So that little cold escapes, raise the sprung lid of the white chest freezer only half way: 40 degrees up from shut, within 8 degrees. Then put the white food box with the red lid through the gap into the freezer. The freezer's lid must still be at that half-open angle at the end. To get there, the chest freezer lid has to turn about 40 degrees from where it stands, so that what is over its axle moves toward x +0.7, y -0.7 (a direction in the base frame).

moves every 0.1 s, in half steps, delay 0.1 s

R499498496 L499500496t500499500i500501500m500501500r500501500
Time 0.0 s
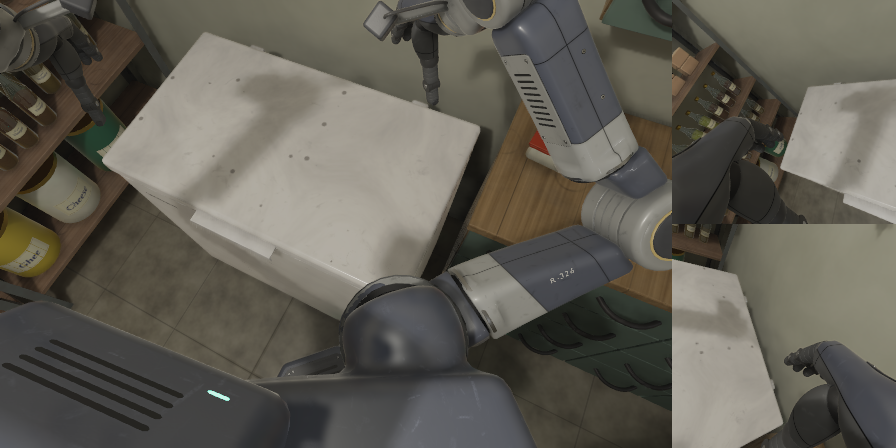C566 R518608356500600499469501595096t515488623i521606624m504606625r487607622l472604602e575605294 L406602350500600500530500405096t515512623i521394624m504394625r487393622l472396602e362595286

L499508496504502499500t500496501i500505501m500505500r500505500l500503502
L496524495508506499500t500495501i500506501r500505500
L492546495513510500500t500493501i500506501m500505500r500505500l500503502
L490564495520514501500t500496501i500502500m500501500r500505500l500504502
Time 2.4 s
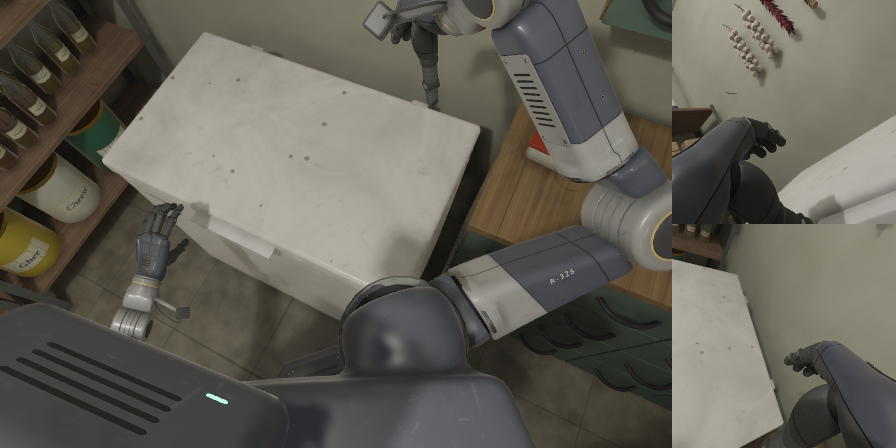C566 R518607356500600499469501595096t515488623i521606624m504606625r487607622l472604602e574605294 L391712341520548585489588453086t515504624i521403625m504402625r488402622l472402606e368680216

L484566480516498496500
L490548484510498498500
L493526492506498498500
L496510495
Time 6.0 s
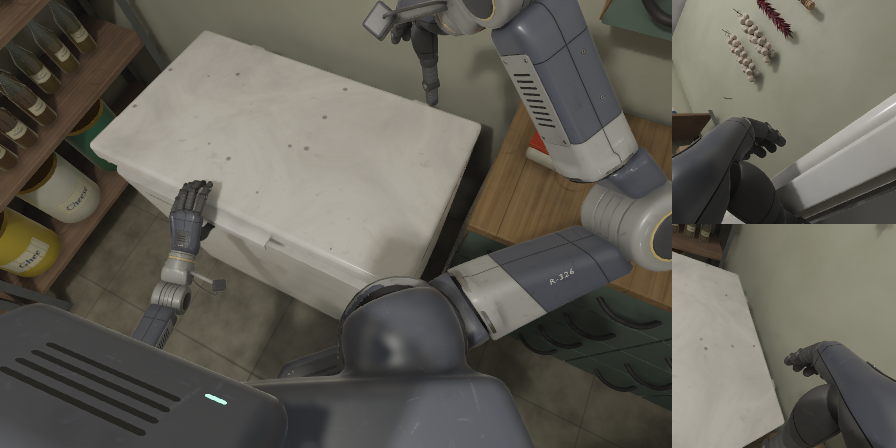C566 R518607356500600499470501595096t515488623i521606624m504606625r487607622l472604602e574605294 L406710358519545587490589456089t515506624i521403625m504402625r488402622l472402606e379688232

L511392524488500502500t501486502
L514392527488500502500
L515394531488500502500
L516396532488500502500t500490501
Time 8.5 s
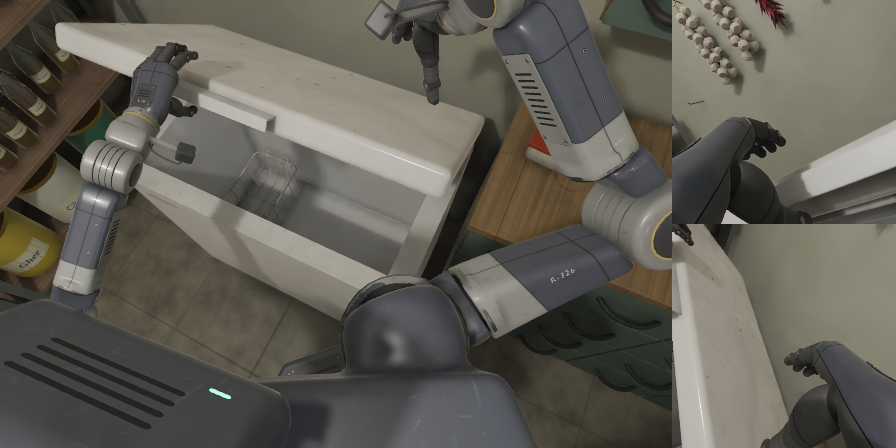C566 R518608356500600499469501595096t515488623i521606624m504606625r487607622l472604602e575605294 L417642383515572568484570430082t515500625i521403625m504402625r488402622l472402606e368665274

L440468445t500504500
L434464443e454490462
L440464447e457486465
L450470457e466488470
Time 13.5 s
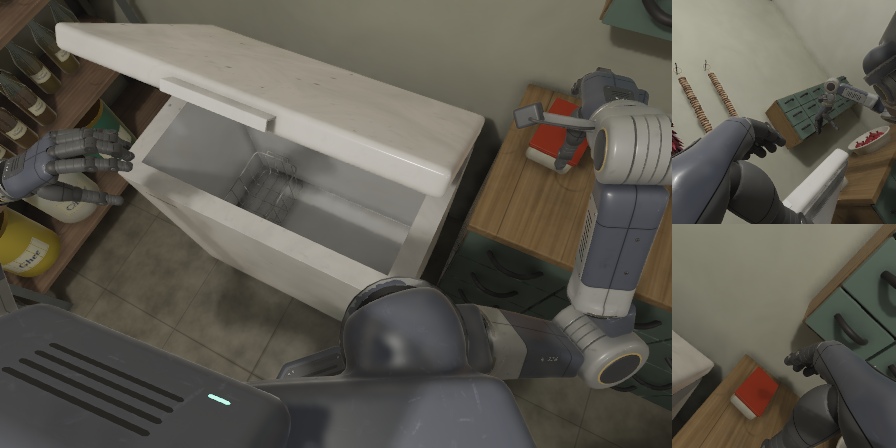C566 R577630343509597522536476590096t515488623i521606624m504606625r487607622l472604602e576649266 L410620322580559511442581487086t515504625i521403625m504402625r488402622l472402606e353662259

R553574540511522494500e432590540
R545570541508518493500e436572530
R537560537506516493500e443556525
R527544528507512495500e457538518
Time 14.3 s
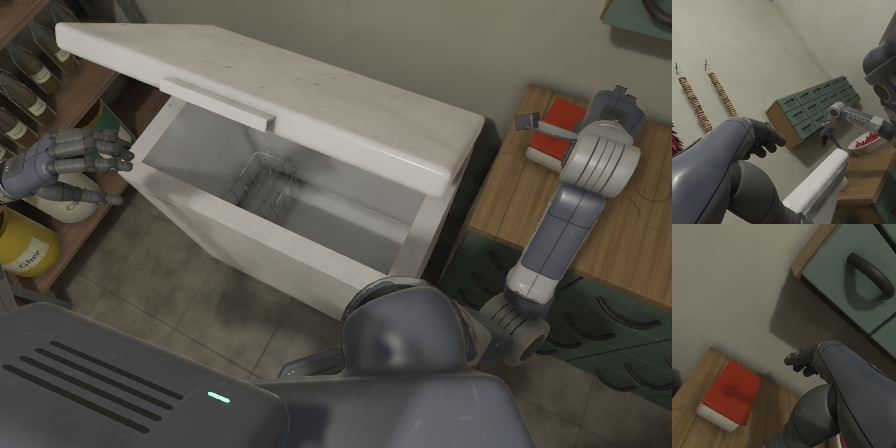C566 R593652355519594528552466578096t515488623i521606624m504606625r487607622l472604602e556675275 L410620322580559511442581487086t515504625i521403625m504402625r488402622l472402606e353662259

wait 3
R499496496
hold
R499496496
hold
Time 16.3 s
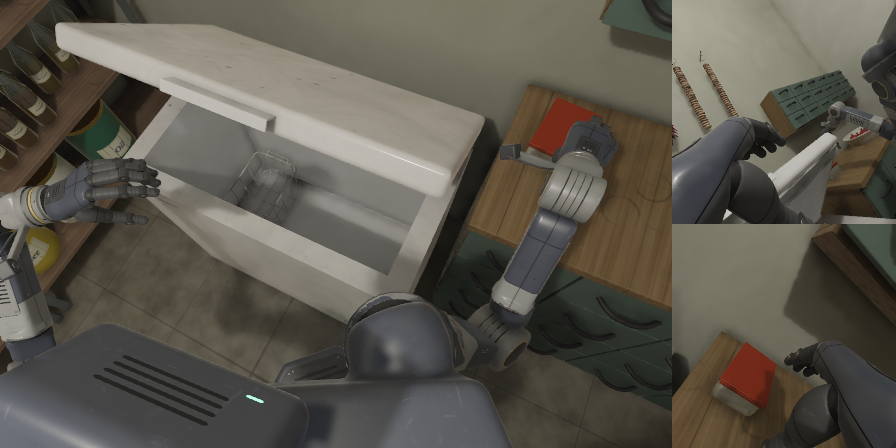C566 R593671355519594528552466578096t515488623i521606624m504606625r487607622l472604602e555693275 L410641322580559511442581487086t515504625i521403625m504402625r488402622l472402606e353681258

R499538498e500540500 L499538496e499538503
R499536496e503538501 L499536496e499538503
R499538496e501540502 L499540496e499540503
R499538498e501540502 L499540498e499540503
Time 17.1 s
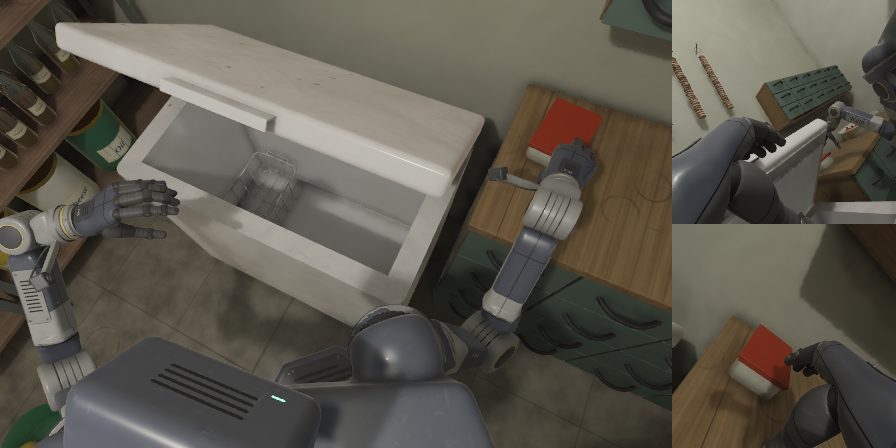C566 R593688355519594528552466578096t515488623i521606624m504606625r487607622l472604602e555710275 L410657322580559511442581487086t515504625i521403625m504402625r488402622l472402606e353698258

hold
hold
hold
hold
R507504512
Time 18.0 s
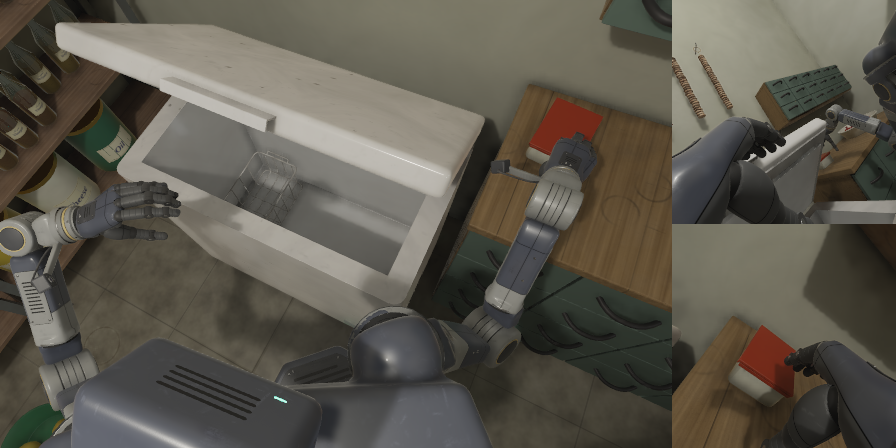C566 R596690362519594528552466578096t515488623i521606624m504606625r487607622l472604602e557710278 L410658321580559511442581487086t515504625i521403625m504402625r488402622l472402606e353700259

R537524578502502499500
R528528558
R515532535
R507530514
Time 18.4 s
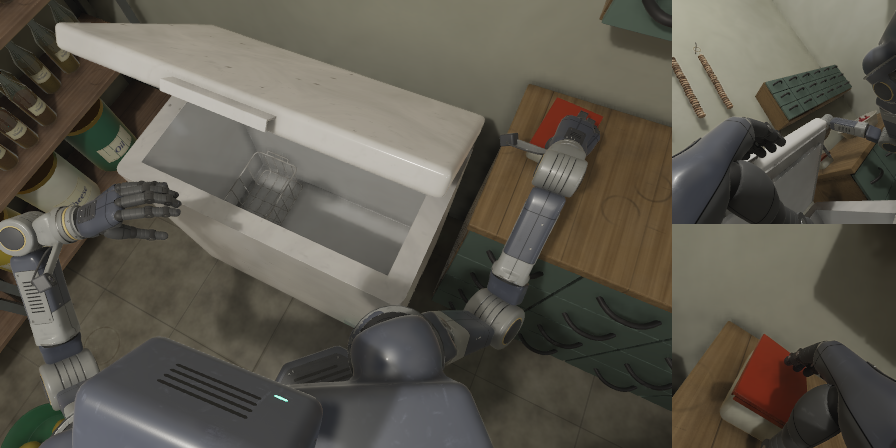C566 R603696377519594528553466578096t515488623i521606624m504606625r487607622l472604602e558706286 L411658322580559511442581487086t515504625i521403625m504402625r488402622l472402606e353700259

R502524499
R498512484e496510484
R495506468
R495502451m500497501 L499500498
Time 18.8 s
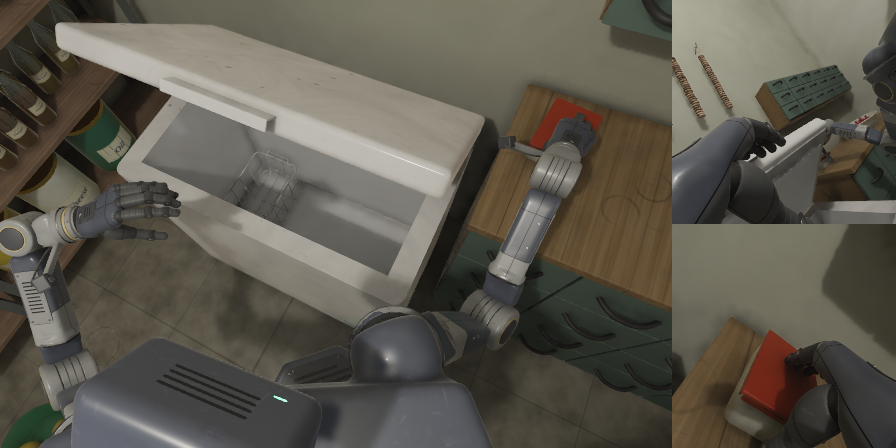C566 R604701378520594529553465577096t515488623i521607624m504609625r487607622l472604602e557708284 L410658321580559511442581487086t515504625i521403625m504402625r488402622l472402606e353700258

R494502438
R494502430m500496501
R492502426i500498501m500496501
R492502426m500495501
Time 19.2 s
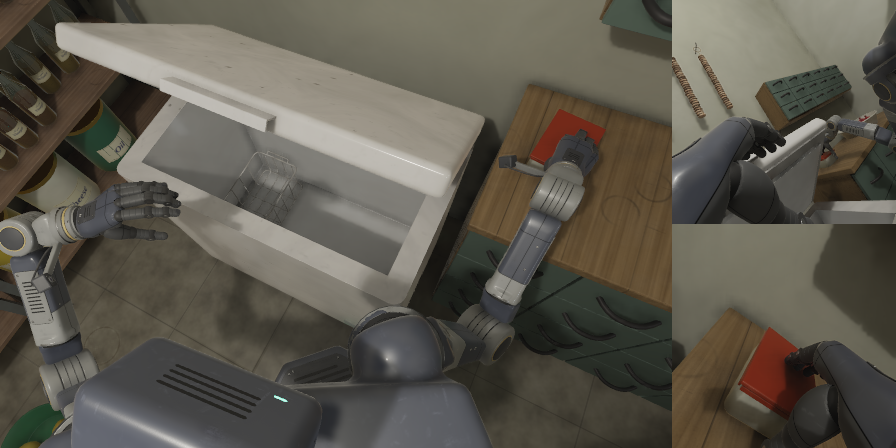C566 R603701367520593529553464577096t515488623i521607624m504609625r487607622l472604602e554713278 L410658321580559511442581487086t515504625i521403625m504402625r488402622l472402606e353700259

R492504426e473524478
R492504426e467524486
R494504426497502503500m499495501e464524494
R495504427e464522500
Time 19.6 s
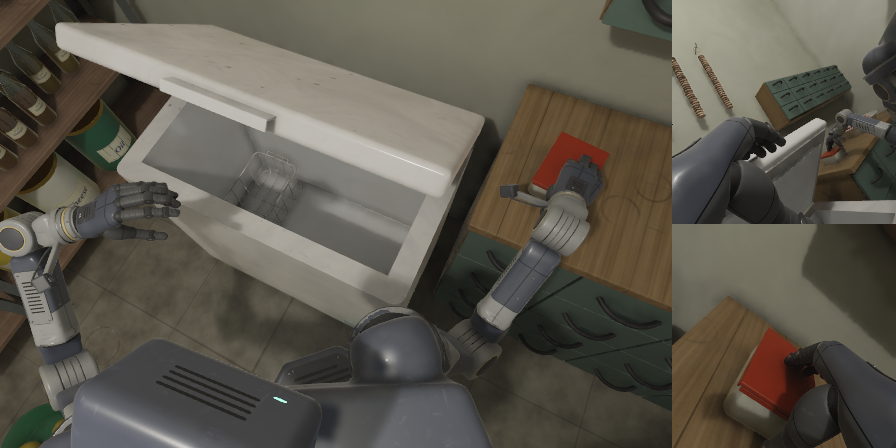C566 R601701352520593530552464577096t515488623i521606624m504608625r487607622l472604602e548719272 L410658321580559511442581487086t515504625i521403625m504402625r488402622l472402606e353700259

R493506428e467518497
R492506426e470516498
R494506426e472514504
R493506428m500494501e475512503
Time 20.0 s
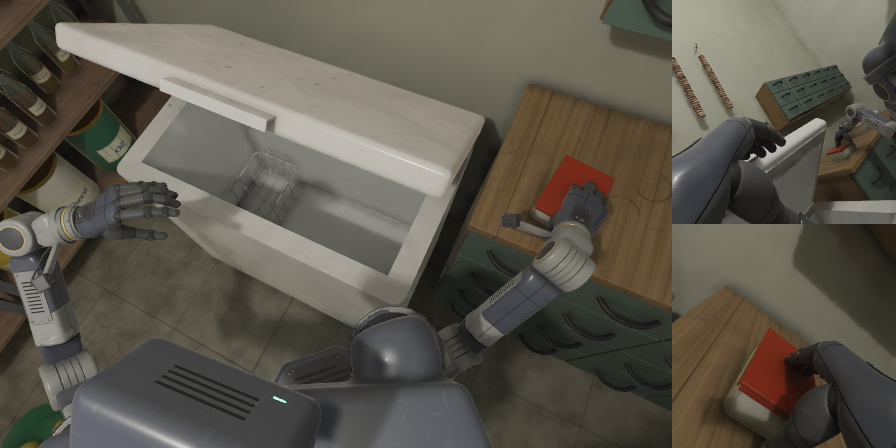C566 R600700335521593530553464577096t515488623i521606624m504607625r487607622l472604602e539724272 L410658321580559511443581487086t515504625i521403625m504402625r488402622l472402606e353700259

R493506428e482508496
R493508430e484506497
R493508434e489504500
R494506449m500493501e495502498
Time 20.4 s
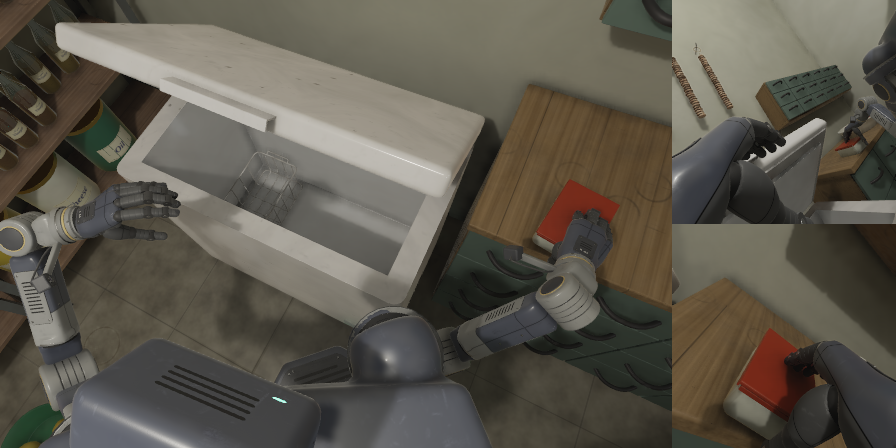C566 R598700322521593530553464577096t515488623i521606624m504608625r487607622l472604602e535725271 L410658321580559511443581487086t515504625i521403625m504402625r488402622l472402606e353700259

R497506463e498500501
R498506477e499498504
Ri499499500
Rm500492501
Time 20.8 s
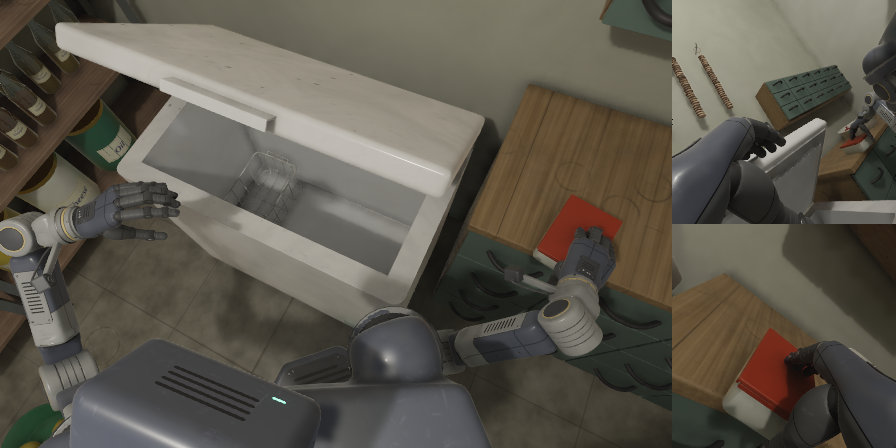C566 R598700314521593530553464577096t515488623i521606624m504607625r487607622l472604602e534726271 L410658321580559511443581487086t515504625i521403625m504402625r488402622l472402606e353700259

R501508497
R501508496
R496508489m500492502
R493504481i500499500
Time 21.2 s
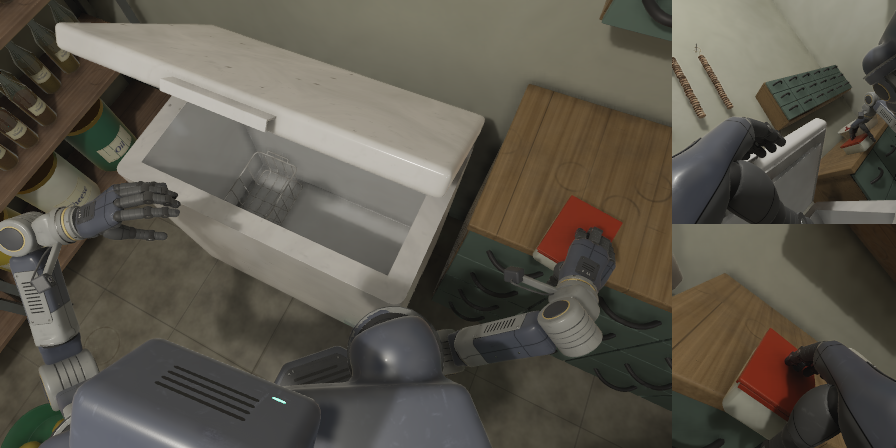C566 R597700314521593530553464577096t515488623i521606624m504607625r487607622l472604602e534726271 L410658321580559511443581487086t515504625i521403625m504402625r488402622l472402606e353700259

R494494483501500502500
R495484487506500498500
R496488484512498493500i501501500
R494498479519496489500m500503499e459514498
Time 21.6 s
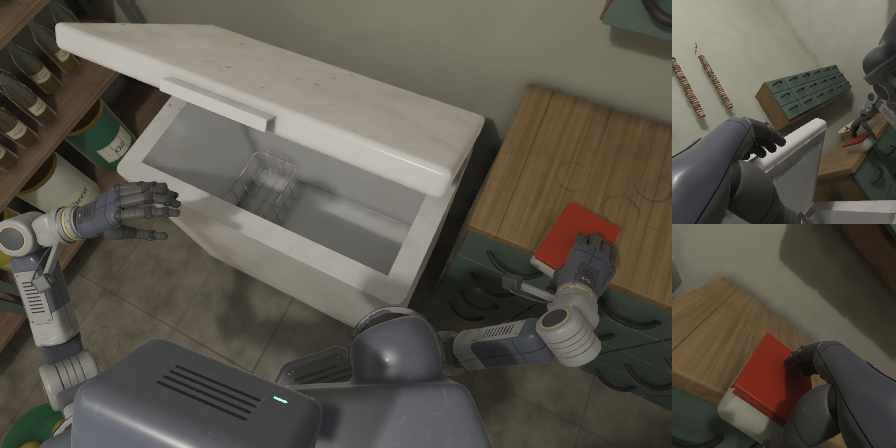C566 R596698311522592533552460576096t515488623i521605624m504600627r487607622l472604602e534726271 L410658321580559511442581487086t515504625i521403625m504402625r488402622l472402606e353700259

R492506473524496485500m500506499e436518494
R490510472527494481500m500506499e425518487
R491512469527494481500e424514485
R492514471527496481500e428510484
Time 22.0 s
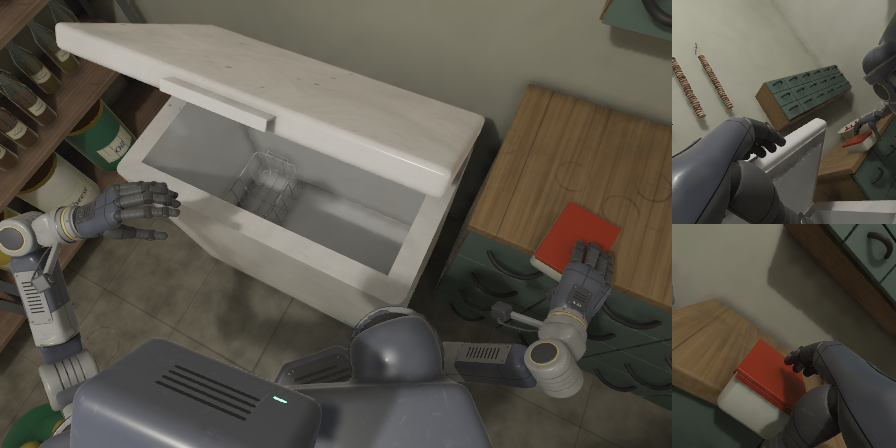C566 R595699307531581550543441568096t515488623i521606624m504605626r487607622l472604602e521730269 L410658321580559511442581487086t515504625i521403625m504402625r488402622l472402606e353700259

R492516473530496483500
R495516476530494483500
R498516484530494483500
R501518491530494483500
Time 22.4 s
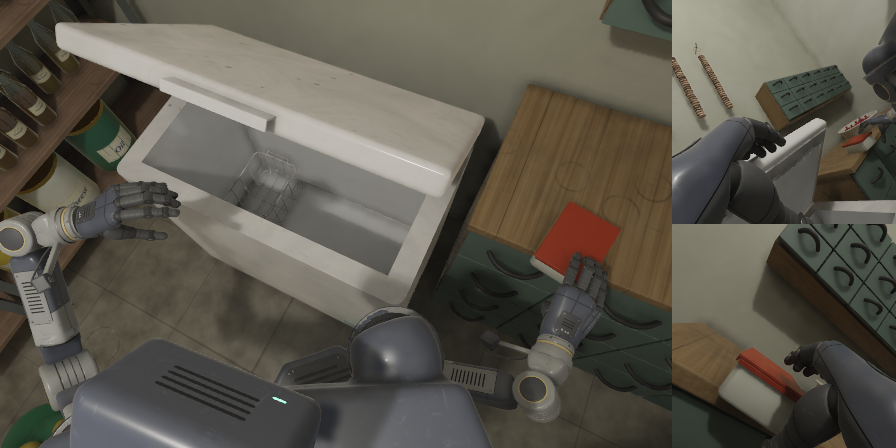C566 R594702302539563567532422554096t515488623i521606624m504606625r487607622l472604602e507731265 L410658321580559511443581487086t515504625i521403625m504402625r488402622l472402606e353700259

R503520497530494483500
R504520499531494485500
R503518501531494485500
R504518499531494485500
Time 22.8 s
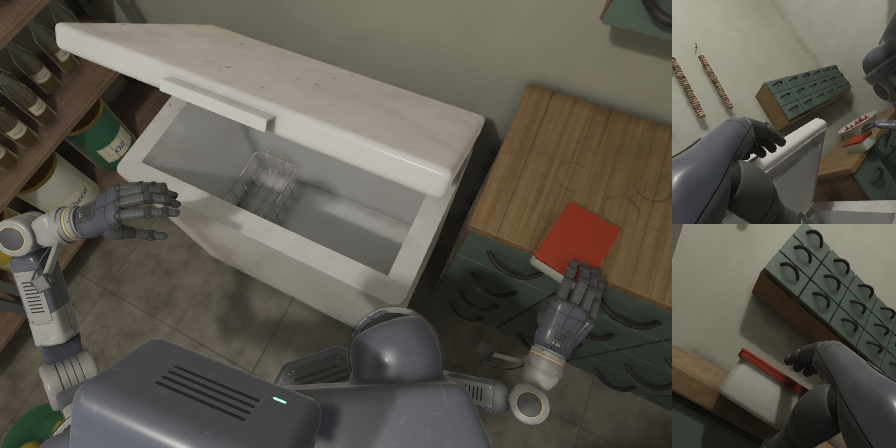C566 R594706302543538582518407533096t515488623i521606624m504606625r487607622l472604602e499731262 L410658321580559511443581487086t515504625i521403625m504402625r488402622l472402606e353700259

R504518499527496486500
R504516499523496487500
R502510499517496489500
R502506499512498493500
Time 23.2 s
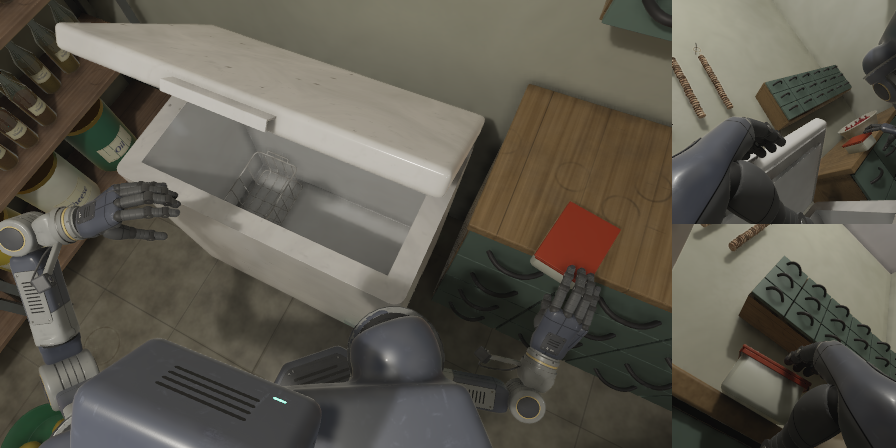C566 R595708302543518588508402516096t515488623i521606624m504606625r487607622l472604602e500731263 L410658321580559511443581487086t515504625i521403625m504402625r488402622l472402606e353700259

hold
hold
R500500500500498500500
hold
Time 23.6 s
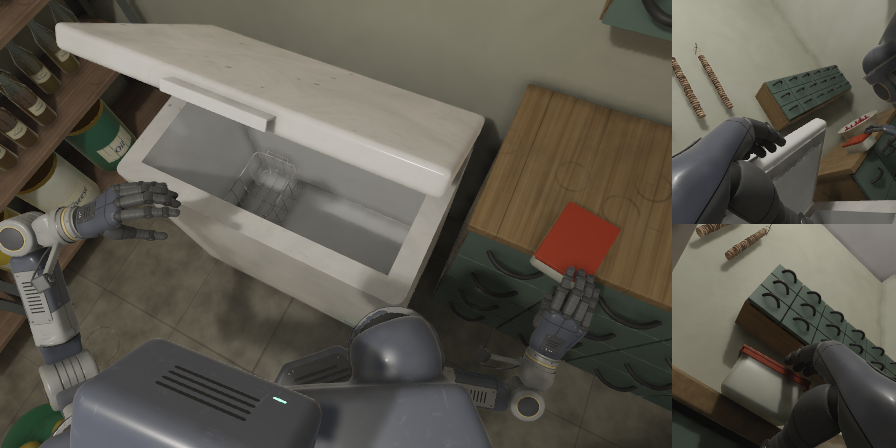C566 R595709302543516589507401514096t515488623i521606624m504606625r487607622l472604602e500731263 L410658321580559511443581487086t515504625i521403625m504402625r488402622l472402606e353700259

R501500497
Rt501506501i500506498m500508498r499508497l498504498
Rt502507502i501509497m500510498r499509497l497502499
Rt503516503m500510498r499509496l497502499
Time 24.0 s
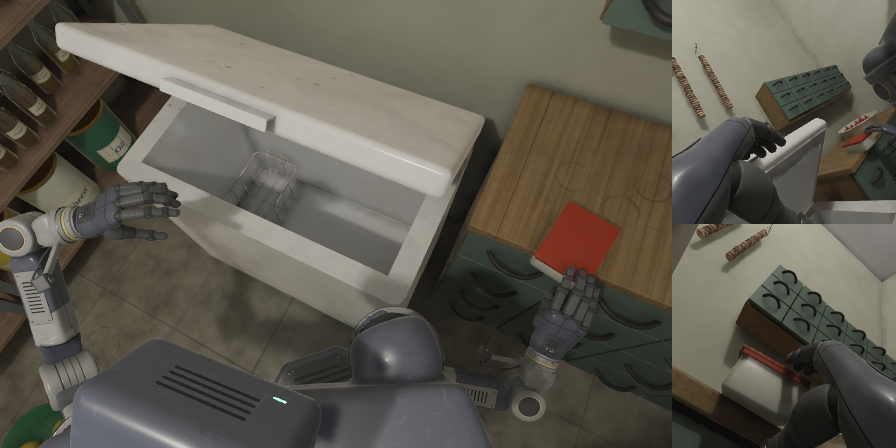C566 R595709302542516589507401514096t516491624i522610623m504611624r487611620l471606601e500731263 L410658321580559511443581487086t515504625i521403625m504402625r488402622l472402606e353700259

Rt503517502i501504498m500509497r499509496l498502498
Rt502514501i501504498m500509497r499509496l499503498
Rt501510500r499507497
Rt501506500i500504498m500505499r499504498
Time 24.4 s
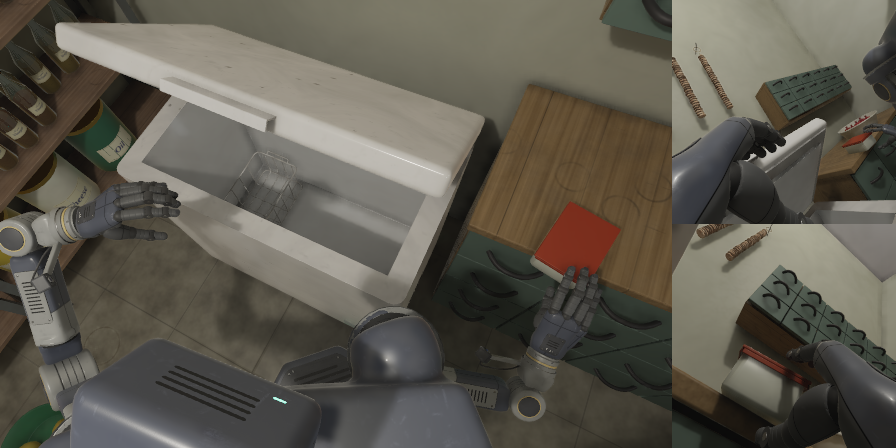C566 R595709302542516589507401514094t519510626i523614621m504624621r486624615l469608600e500731263 L410658321580559511443581487086t515504625i521403625m504402625r488402622l472402606e353700259

Ri500504498m500504499l499503498
Rt500502500i500504498m500504499r500501499
Ri500504498m500503499l499503498
Rt500499500i500504498l499502498
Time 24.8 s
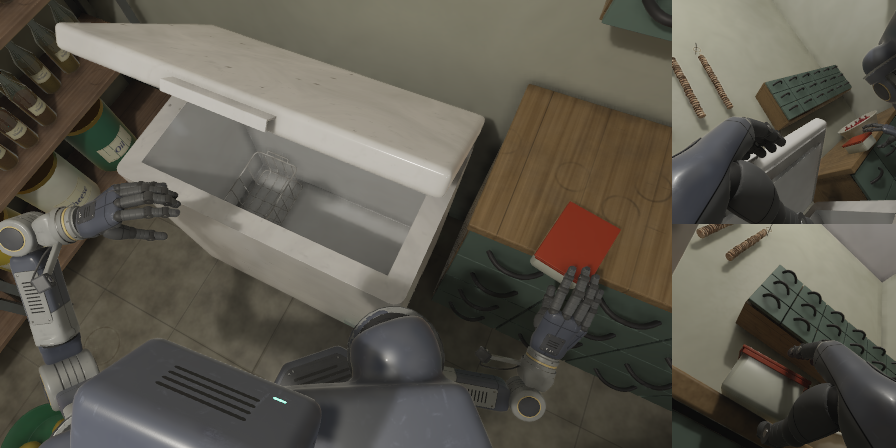C566 R595709302542516589507401514095t519514626i523619618m504629620r485626613l468611598e500731263 L410658321580559511443581487086t515504625i521403625m504402625r488402622l472402606e353700259

Rt500498500i500504498l499502498
Rt499496500i500504498l499502498
Rt499496500i501503498l499503498
Rt499495500i501503498
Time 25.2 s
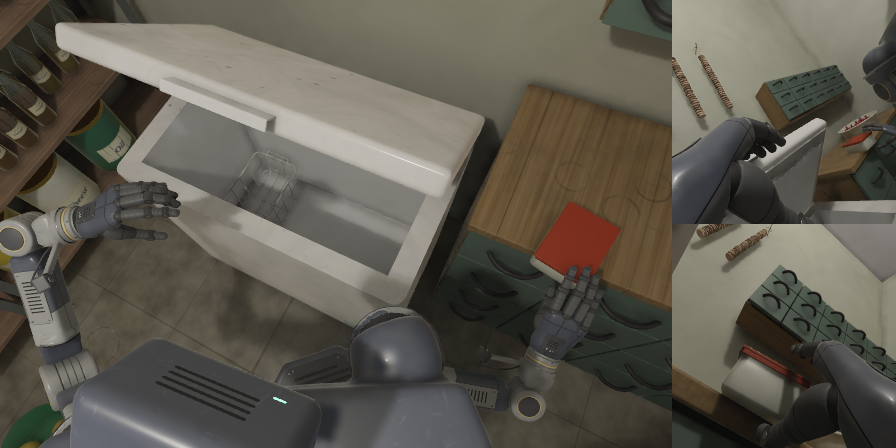C566 R595709302542516589507401514096t519511626i523623616m504629619r485626613l468611598e500731263 L410658321580559511443581487086t515504625i521403625m504402625r488402622l472402606e353700259

R502500499t499494500
R502502499t499494500i500504498l499502498
Rt499494500i500503498l499502498
Rt499494499i500501499
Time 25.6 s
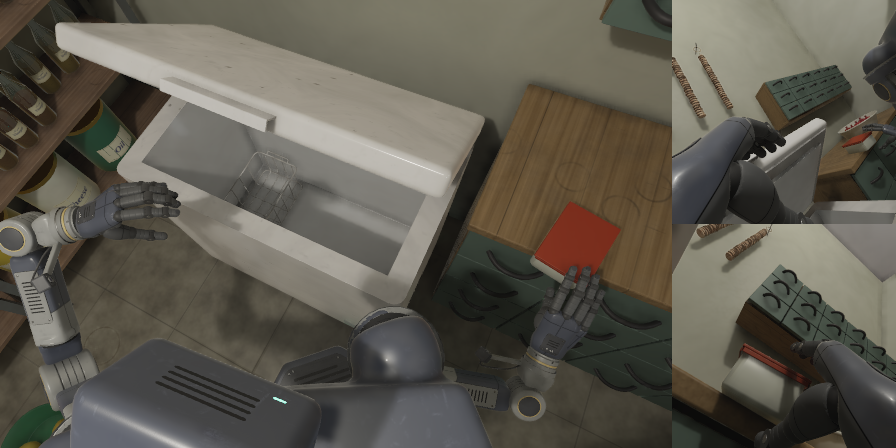C566 R596709302542516589507401514096t518503626i524625614m504629619r485626613l467613596e501731263 L410658321580559511443581487086t515504625i521403625m504402625r488402622l472402606e353700259

Rt500496499
hold
R503500501
R505504509t500499500
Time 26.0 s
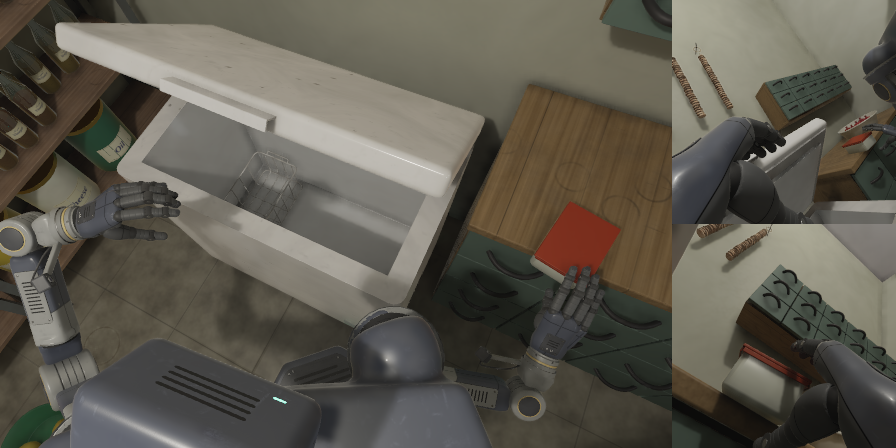C566 R596709302542516589507401514096t517499625i524625614m504629619r485626613l467613596e501731263 L410658321580559511443581487086t515504625i521403625m504402625r488402622l472402606e353700259

R507506514500502500500
R508506516
R507506514500502500500
R507506512
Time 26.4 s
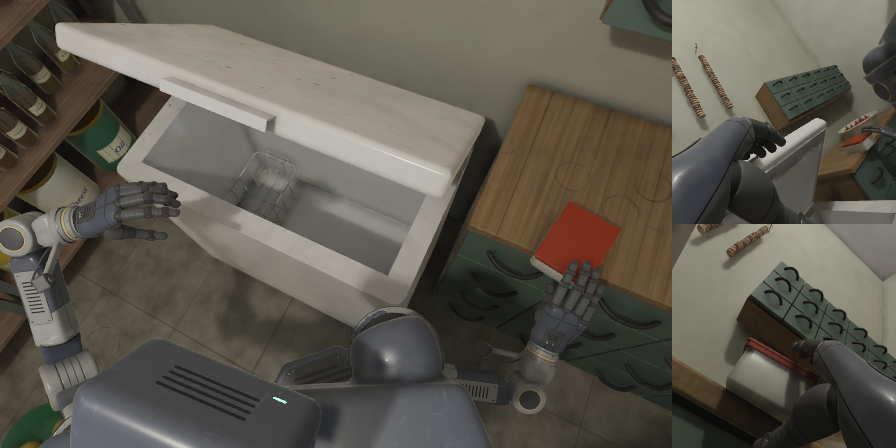C566 R597710306543516589507401514096t517498625i524625614m504630619r485626613l467613596e501731263 L410658321580559511443581487086t515504625i521403625m504402625r488402622l472402606e353700259

R503506509
R502502506
hold
R501498497t500501500
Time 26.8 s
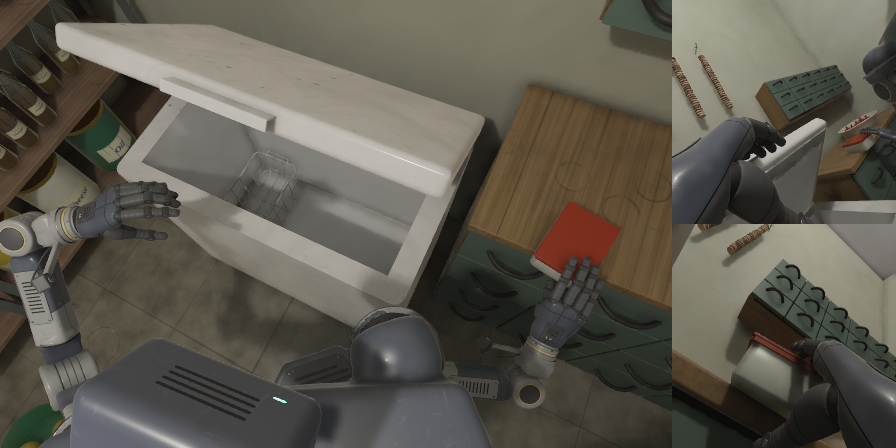C566 R598711308544516589507401514096t517498625i524625614m504630619r485626613l467613596e501731263 L410658321580559511443581487086t515504625i521403625m504402625r488402622l472402606e353700259

hold
Rl499503498
Rt499494499
Rt499495499
Rt500506501l499503497
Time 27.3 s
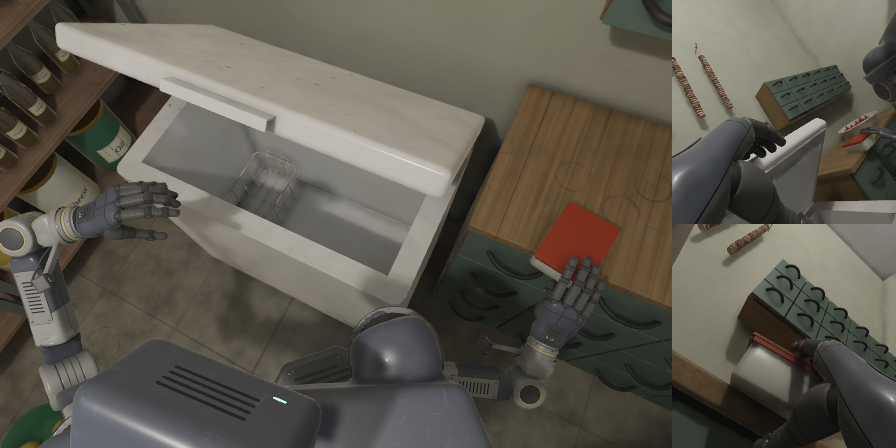C566 R598711307544516589507401514096t517496625i524625614m504630619r485626613l466616594e501731263 L410658321580559511443581487086t515504625i521403625m504402625r488402622l472402606e353700259

Rt501509502
hold
hold
Rt500502500
